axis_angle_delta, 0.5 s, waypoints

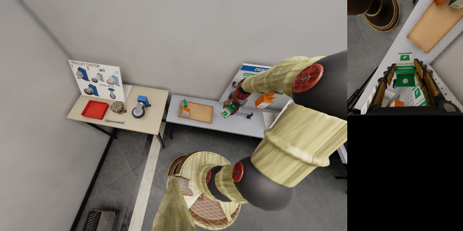R 503 -101 219, 9 -11 -99, 78 63 0, 55. Base. Camera 37 203 944, 42 9 -90, 21 -98 0

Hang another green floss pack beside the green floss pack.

position: -1.5 -5.4 2.1; rotation: -0.14 -0.16 0.98 33.2; gripper: 5.4
base: 0.0 0.0 0.0
